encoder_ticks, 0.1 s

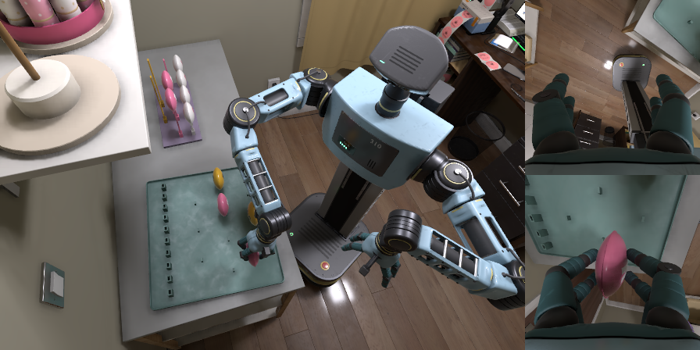R joints 97 14 -110 88 -97 76 107, 516 -43 159, 22 -14 -96, -82 52 -26, 34, tips 19 -25 130, 19 25 131, -19 25 131, -19 -24 131. L joints 82 65 -59 131 -77 110 -22, 345 224 320, 0 0 -100, 0 -100 0, 112, tips 19 66 131, 19 -66 131, -19 -66 131, -19 66 131. Torso joints 729. Base. Camera 739 181 1157, -38 -35 -86, -72 70 3
3156,2211,794,3045,942,2911,3269,34,19,-25,130,19,25,131,-19,25,131,-19,-24,131,2977,2790,1377,3542,1176,3297,1792,112,19,66,131,19,-66,131,-19,-66,131,-19,66,131,729,0,0,2048

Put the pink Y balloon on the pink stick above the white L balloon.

3158,2220,793,3056,941,2909,3271,18,19,-18,129,19,12,128,-19,11,127,-19,-12,128,2981,2782,1377,3545,1178,3300,1804,112,19,66,131,19,-66,131,-19,-66,131,-19,66,131,729,-4,-8,2048
